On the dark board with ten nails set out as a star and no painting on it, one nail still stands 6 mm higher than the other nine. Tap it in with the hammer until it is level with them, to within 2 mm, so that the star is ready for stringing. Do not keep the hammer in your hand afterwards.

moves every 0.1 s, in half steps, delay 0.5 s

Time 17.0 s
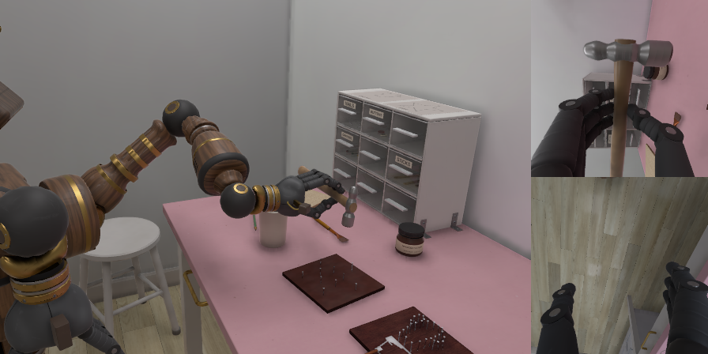C520 R437611357500600500575500566126t500425645i523574647m500574647r477574647e365582393 L539598488593510535491600497013t500518644i523486646m500487646r477486646e445566538

hold
hold
L496496501
hold
hold
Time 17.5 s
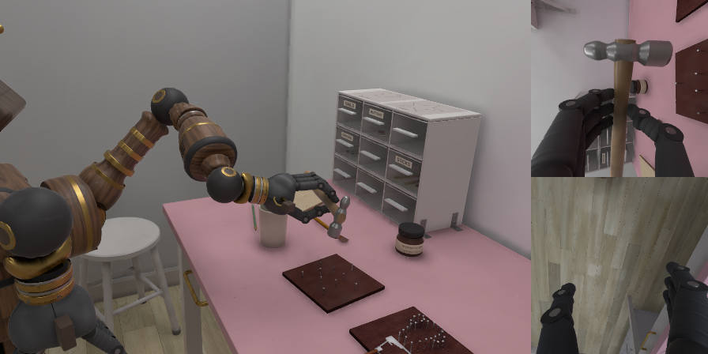C520 R437611358500600500575500566126t500425645i523574647m500574647r477574647e365582393 L534597476595524520476597497013t500518644i523486646m500487646r477486646e438557535

hold
L517496522501488496500
L535494546502478492500
L544494555503472490500
L546494555503470488500
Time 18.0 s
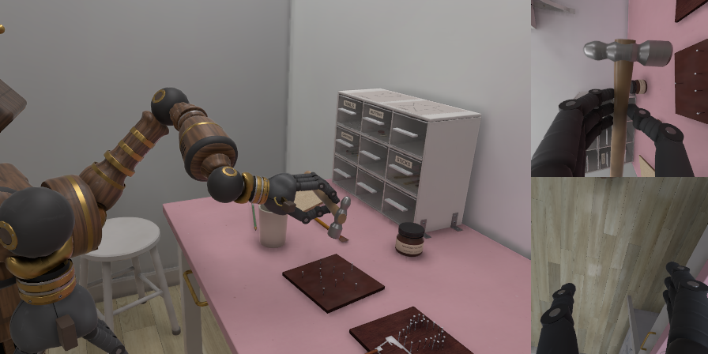C520 R437611358500600500575500566126t500425645i523574647m500574647r477574647e365582393 L534597476595524520476597497013t500518644i523486646m500487646r477486646e438557535

L538492547505474491500
L525512536506482495500
L498612522518496509500
L475718507530508525500
L485622502514506515500
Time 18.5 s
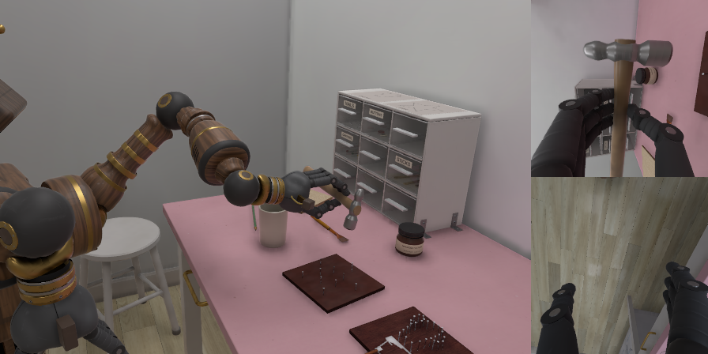C520 R437611358500600500575500566126t500425645i523574647m500574647r477574647e365582393 L542597486591518536482598495013t500518644i523486646m500487646r477486646e441559533

L515398500485494487500
L518326497478492481500t500472486i500523491r500511496
L488496499501502502500t500471485i500518492r500514494
L475680501524510524500
L499590504510504509500
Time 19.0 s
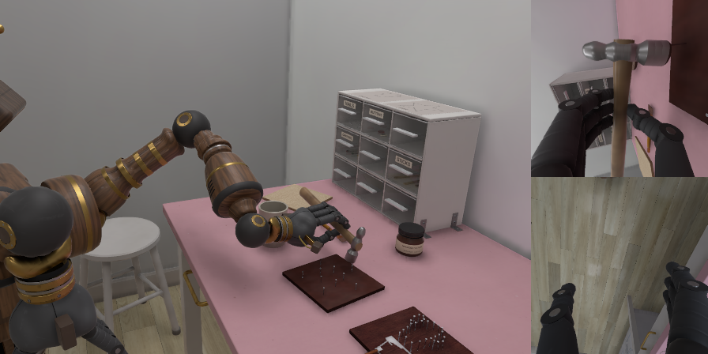C520 R437611358500600500575500566126t500425645i523574647m500574647r477574647e365582393 L544625493587518545475596509014t500518644i523480647m500486646r477489645e452571530

L523368500482492482500
L509344496482492482500i500521491r500512495
L480538498507504506500i500517493
L479686502522510523500
L507558504504502507500
